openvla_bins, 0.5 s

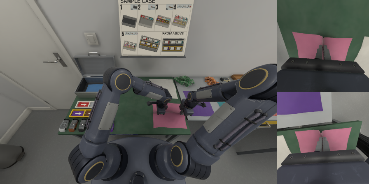R 337 164 718, 0 61 79, -3 79 -61, 2. L 155 160 724, 0 61 79, 3 -79 61, 5. Base. Head 0 52. Camera 705, 0 -61 -79

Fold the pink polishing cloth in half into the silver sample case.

128 95 86 128 128 128 0 128 95 86 128 128 128 0 128 128 128 128 128
